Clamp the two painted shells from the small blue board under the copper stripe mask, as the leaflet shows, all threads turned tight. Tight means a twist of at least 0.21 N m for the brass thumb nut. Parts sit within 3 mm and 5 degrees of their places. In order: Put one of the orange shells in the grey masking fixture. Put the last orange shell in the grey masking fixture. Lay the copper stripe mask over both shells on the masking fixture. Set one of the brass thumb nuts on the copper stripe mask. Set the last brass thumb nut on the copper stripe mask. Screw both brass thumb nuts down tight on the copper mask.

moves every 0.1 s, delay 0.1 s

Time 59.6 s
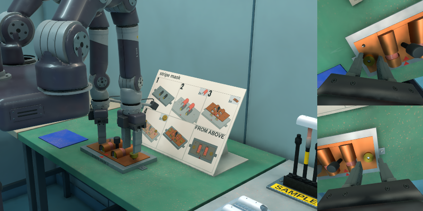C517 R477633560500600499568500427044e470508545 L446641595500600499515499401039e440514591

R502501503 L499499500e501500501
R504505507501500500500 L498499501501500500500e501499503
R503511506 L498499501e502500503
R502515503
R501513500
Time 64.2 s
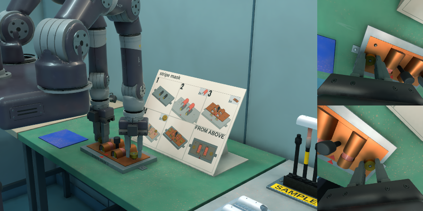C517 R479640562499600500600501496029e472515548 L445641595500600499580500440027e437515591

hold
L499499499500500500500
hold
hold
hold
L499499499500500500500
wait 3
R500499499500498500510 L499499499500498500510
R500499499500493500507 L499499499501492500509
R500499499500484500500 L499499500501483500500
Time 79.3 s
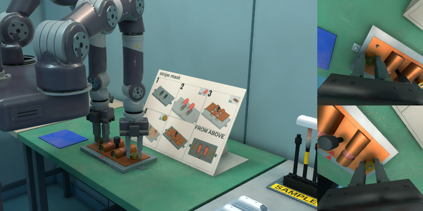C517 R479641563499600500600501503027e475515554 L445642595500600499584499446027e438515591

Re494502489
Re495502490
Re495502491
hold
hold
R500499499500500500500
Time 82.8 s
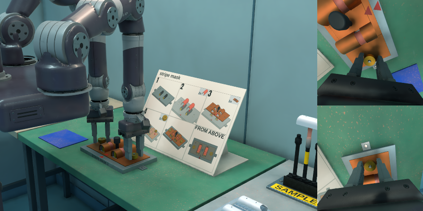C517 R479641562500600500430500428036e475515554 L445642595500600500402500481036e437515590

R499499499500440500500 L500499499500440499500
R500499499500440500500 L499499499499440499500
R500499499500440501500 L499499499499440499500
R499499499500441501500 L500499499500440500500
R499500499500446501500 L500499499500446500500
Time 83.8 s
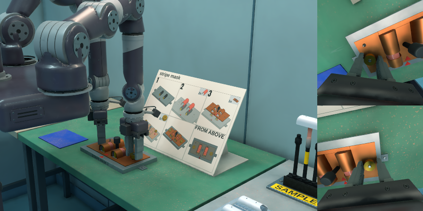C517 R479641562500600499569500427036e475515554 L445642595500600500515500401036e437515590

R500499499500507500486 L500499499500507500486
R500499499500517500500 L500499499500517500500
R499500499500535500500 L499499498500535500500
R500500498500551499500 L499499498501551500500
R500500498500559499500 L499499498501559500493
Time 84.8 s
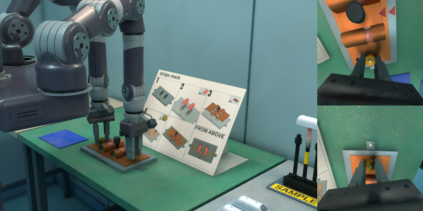C517 R479641562499600500433500425027e476515554 L445642595500600500403500476027e437515590

R500500499499561499500 L499499498501561501500
R500500499500561499500 L499499498501561501500
R500500499500561499500 L499499498501561501500
R500500499499560499500 L498500498501560501500
R500500499499561499500 L498500498501560500500e503500501
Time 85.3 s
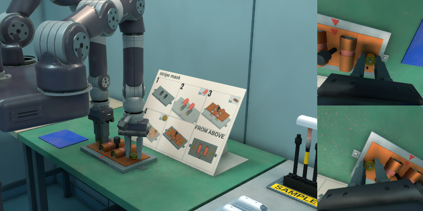C517 R479641562499600501404499528027e476515554 L445642595500600500437500578027e437515590

R500500499499561499500 L498500498501560500500
R501500499499559499500e499502500 L498500498501559500500e515498509
R501500499499558499500e500501499 L498500498501558500500e519498512
R501500498499559500500 L498500498501558501500e510500505
R501500498499561500500 L498500498501559501500e505501502
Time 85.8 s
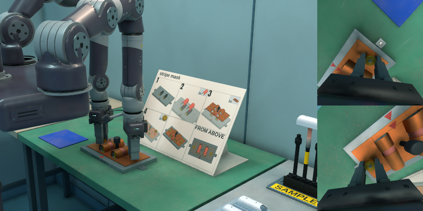C517 R479641562500600501481499598027e475515554 L445642595501600499541500591027e441515593

R501500498500561499500 L498500498502560501500e503501500
R501500498500560499500 L498500498501560501500
R501500497500561498500e501500499 L498500498501560500500e502500500
R501500497500561498500 L499500498501560500500
R500500497499561498500e499502498 L499500498501560501500e501501500
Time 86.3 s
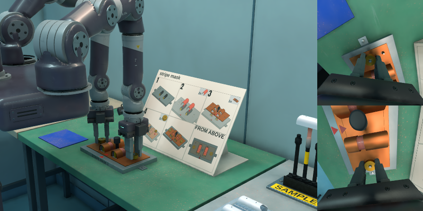C517 R479641562500600500580500560027e475515554 L445642595500600500600500503027e443515593

R500500497499558498500e499502499 L499500499501557501500
R500500497499538499500e499502499 L499500499501537500500
R500500497499515499500e491504482 L499500499500514500500
Re491504482
Re491504482
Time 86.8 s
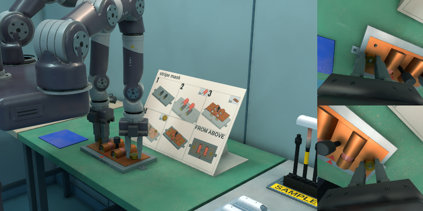C517 R479641562499600500600501497027e475515554 L445642595500600500580500440027e443515594

hold
hold
R500500497499494499510 L499500498500493500510
R500500497500484499509 L499500498500483500509
R500500497500465499500 L500499499500465500500
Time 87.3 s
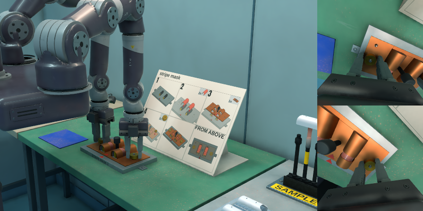C517 R479641562500600500600500503037e475515554 L445642595500600500584500445037e443515594

R499500497500449500500 L500499500500449500500
R499500498500442500500 L499499499500441500500
R499500498500440501500 L499499499500440500500e498501499
R499499498500440501500 L500499499500440499500e498501499
R500499498501440501500e501500501 L500499499499439499500e499501500
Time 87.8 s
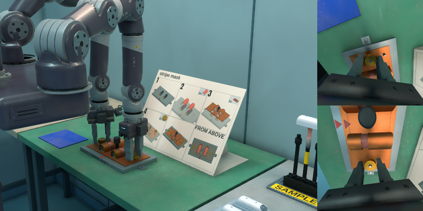C517 R479642562501600500554500584036e475515554 L445642595500600500593500538036e442515593

R499499498501440501500 L500499499499439499500
R499499498501440501500 L500499499499439500500
R499500499501441501500e499500499 L500499499500440500500e503500502
R500500499500441501500 L499499499500440500500e504500504
R500499499500440501500 L499499499499440499500e500500501
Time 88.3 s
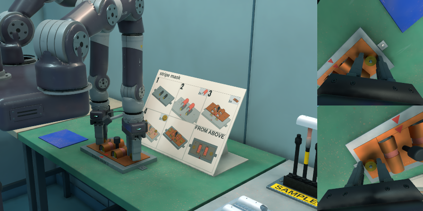C517 R479642562500600501448500585036e475515554 L445642595499600500506500600036e442515593

R500499499501440501500 L500499499499439499500e498500500
R500499499501441501500 L500499499499440499500
R500500499500440500500 L499500499499440500500e501501502
R499500499500440500500 L499500499499440500500
R499499499500440500500 L499499500500439500500e502500502
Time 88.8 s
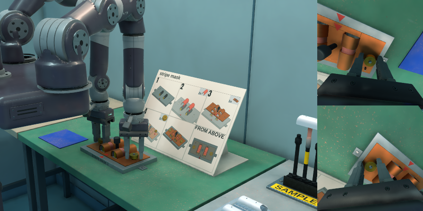C517 R479642562500600500401500490036e476515554 L445643595499600499413500549036e442515593

R500498499500440501500e500500499 L500498500500439499500e502499502
R500500499500440501500 L499500499500439499500
R500500499500440501500 L500499499500439499500
R500499499500440500500 L500499499499440500500e502500502
R500498499501441500500 L500499499499440499500
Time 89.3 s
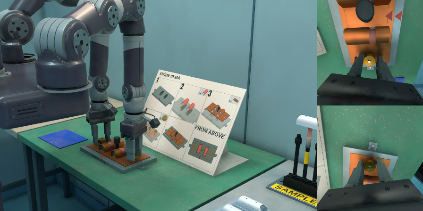C517 R479642562499600499466499406036e476515554 L445642595500600500418500442036e442515593

R500499499501441501500 L500500499500440499500
R499500499500440501500 L499499499500439500500
R499500499500445500500 L500499499500444500500e502500501
R499499499500465500500 L499499499500464500500
R500499499500487500500 L499499499500487500500
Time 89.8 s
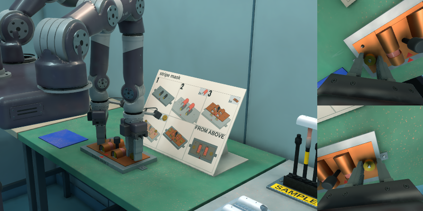C517 R479642562500600499565499424036e475515554 L445642595500600500510500400036e443515594

hold
hold
R499499499500508500486 L500499499500507500486
R499499499500517500500 L500499499500516500500
R501499497500535500500 L500499499500534500500
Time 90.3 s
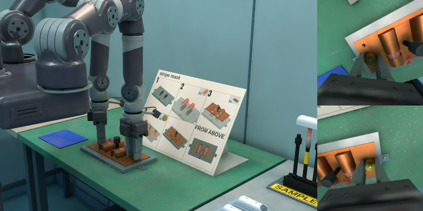C517 R479642562500600499563500422027e475515554 L445642595500600500508500400027e443515594

R501499497500551499500 L499500498500551500500
R500499497500560499493 L499500498501560500500e500500500
R500499497500561499504 L499500498501561500493
R500499497499562499500 L499500498501561500504
R500499497499562499500 L499500498501561501500
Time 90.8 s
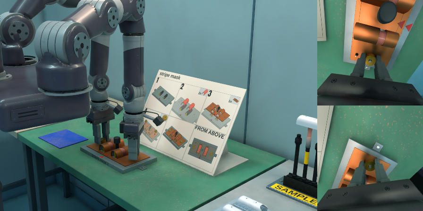C517 R479642562499600500472500404027e476515554 L445642595500600500422500437027e443515594

R500499497499561499500 L499500498501560501500
R500499497499561499500 L499500497500561501500e501501499
R500499497499561499500 L499500497501561501500
R500499497499559499500 L499500497501559501500e502501499
R500499497499548499500 L498500497501547501500
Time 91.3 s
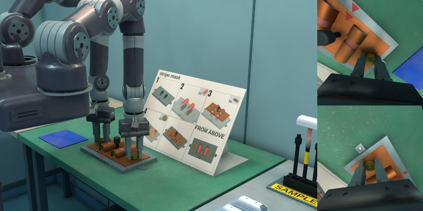C517 R479642562499600501401499483027e476515554 L445642595500600500410500543027e441515593

R500499497499536499500 L498499497500535501500
R500499497499530499500 L498499498500529501500
R500499497499529499500 L498499498501528501500
R500499497499528499500 L498499498501528501500
R500499497499528500500 L498499498501528501500
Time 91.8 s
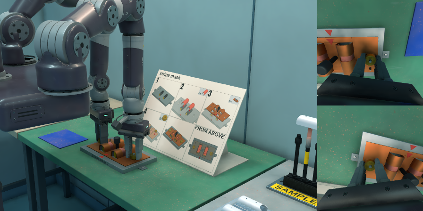C517 R479642562500600502411499545027e475515554 L445642595500600500453500588027e442515593

R500499497499528500500 L498499498501528501500
R500499497499529500500 L498499498501528501500
R500499497499529500500 L498499498501527500500
R500499497499529500500 L498499498501528500500
R500499497499528500500 L498499498501528501500
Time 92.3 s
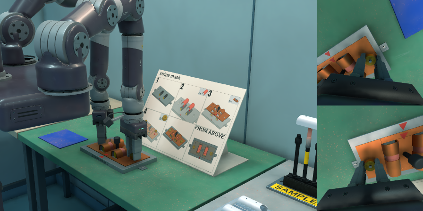C517 R479642562501600502445499584027e475515554 L445643595500600500503500600027e442515593

R500499499500498500500 L500499499500498500500
hold
hold
hold
hold
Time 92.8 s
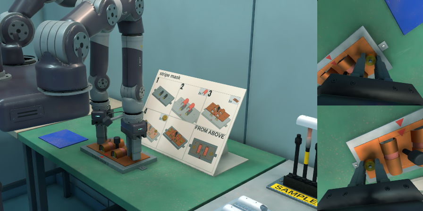C517 R479642562501600501449499586027e475515554 L445643595500600500507500600027e442515593

R500499499500502500500
R500499499500505500500
R500499499500507500500
R500499499500507500500
hold
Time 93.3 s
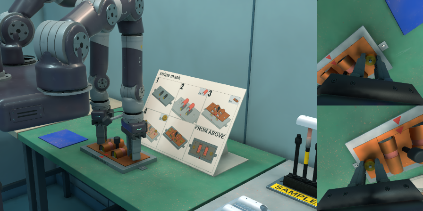C517 R479642562501600501455499589027e475515554 L445643595500600500507500600027e442515593

hold
R500499499500507500490
R500499499500514500500
R500499499500517500500
R500499499500516499500
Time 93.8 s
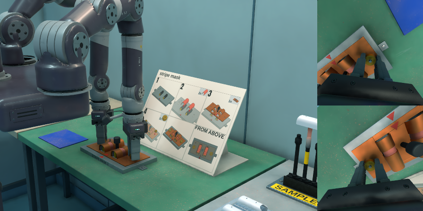C517 R479642562501600501469499595027e475515554 L445643595500600500507500600027e442515593

R500499498500511499500
hold
hold
hold
R500499498500506500500
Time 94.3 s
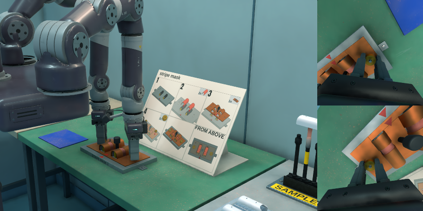C517 R479642562501600501480499598027e475515554 L445642595500600500507500600027e442515593

R500499498500511500500
R500499498500513499500
R500499498500513499500
R500499498500509499500
hold
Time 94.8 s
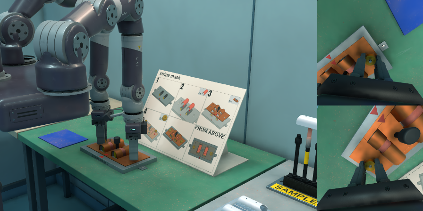C517 R479642562501600501497499600027e475515554 L445642595500600499507500600027e442515593

hold
R500499499500500500500
hold
hold
hold
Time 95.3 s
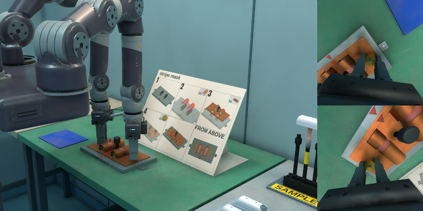C517 R479642562501600501498499600027e475515554 L445642595500600499506500600027e442515593

R500499499500500500513 L500499499500499500513
hold
hold
hold
hold
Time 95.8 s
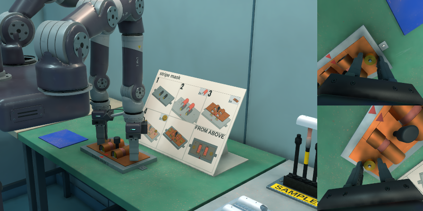C517 R479642562501600501498499600040e475515554 L446642595500600499506501600040e442515593

R499493498501501499500 L499492499
R499484498501502499500 L499483499
R500473499503501499500e499489496 L499470501502499498500e493472496
R500464498506500497500 L499460503505498494500e488462493
R500458498516500494500 L498456511512495486500
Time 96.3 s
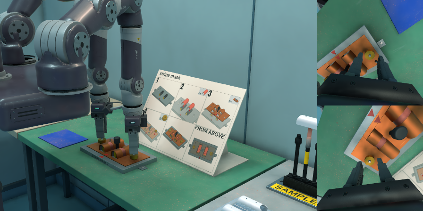C517 R479634562503600504499496600040e474509553 L446633596503600501505498600040e440508592

R498458498525500490500 L497457518518491479500
R497462499528500489500 L496463523520490476500
R498470498526500490500 L495471523518492477500
R500477498519500493500 L495478520513494483500
R500482498512500495500 L496484515508496490500
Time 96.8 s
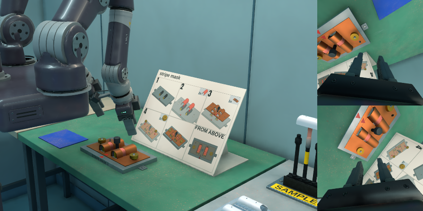C517 R478614561520588544495456590040e471495545 L444614606537588531485473595040e427495590

R500489498 L497490509
R500496498
hold
hold
L502506491497500503500
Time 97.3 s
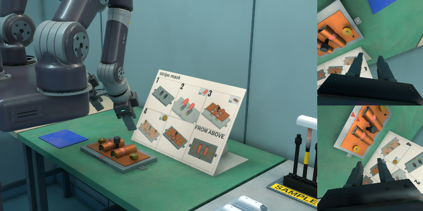C517 R478610561523584550493451587040e471494544 L443611609541584536481469593040e423493591

L504515483492500508504
L505523476484500517500
L504528472478500524500
L503534474478500524500
L502538480481500520500
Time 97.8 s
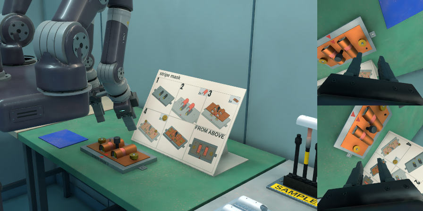C517 R479610561523584550493451587040e471494544 L445622599515598514487488598044e432495589

L500533488488500512500e521531511
L498523496e513523509
L498512499
L499503499
hold
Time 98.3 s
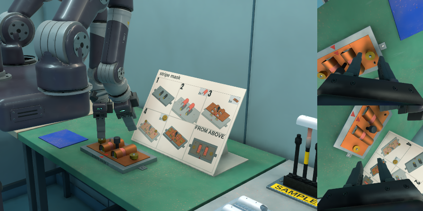C517 R479611561523584550493451587040e471494544 L445636595500600500488500599044e442508593

hold
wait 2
L500499500
hold
L500499500
hold
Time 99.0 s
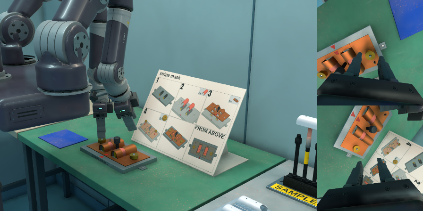C517 R479611561523584550493451587040e471494544 L445636595500600500488500599044e442508593

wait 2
L500506499
L500513498
L499516498
L500513499
L499507499
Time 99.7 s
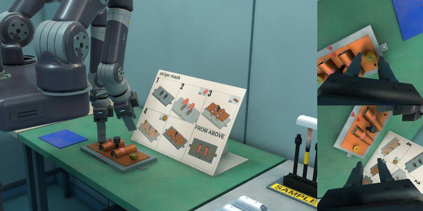C517 R479611561523584550493451587040e471494544 L445640595500600500488500599044e443513594

L499502499500500500500
hold
L500499500500500500460
L500499500500500500460
L500499499500500500465
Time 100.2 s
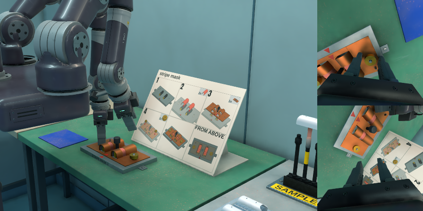C517 R479611561523584550493451587040e471494544 L445642595500600500488500599035e444515594

hold
L500499499500501500500
L500499499500503500500
L500499499500505500500
L500499499500507500500
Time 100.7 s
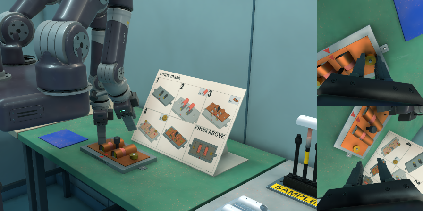C517 R479611561523584550493451587040e471494544 L445642595500600500490500600028e444515594

L499499499500507500500
hold
hold
hold
hold
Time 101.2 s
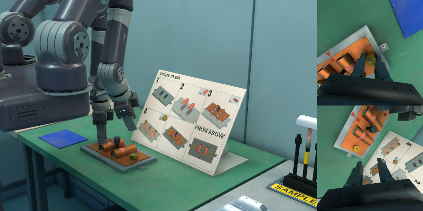C517 R479611561523584550493451587040e471494544 L445642595500600500498500600028e443515594

L500499499500505500500
L500499499500510500500
L500499499500512500500
L499499499501512500500
hold
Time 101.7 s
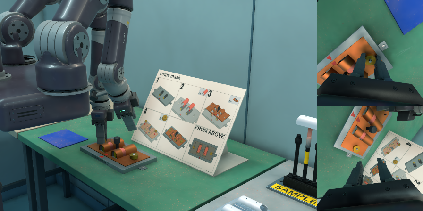C517 R479611561523584550493451587040e471494544 L445642595500600500511501599027e443515594

L500499499500504500500
L500499499500502500500
hold
hold
L500499499500501500513
hold
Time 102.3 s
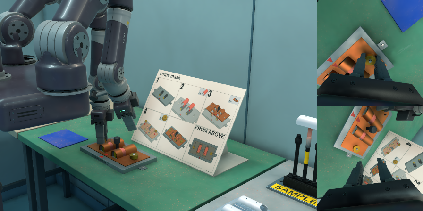C517 R479611561523584550493451587040e471494544 L445642595500600500515500599027e443515594

hold
L499499499
L499498499
L499490499
L499480500
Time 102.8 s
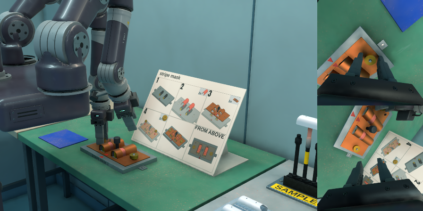C517 R479611561523584550493451587040e471494544 L445642595500600500516500599040e443513593

L499468502503499497500
L499460505507497493500
L498456512513494485500
L497458520518491477500
L496465523519491475500
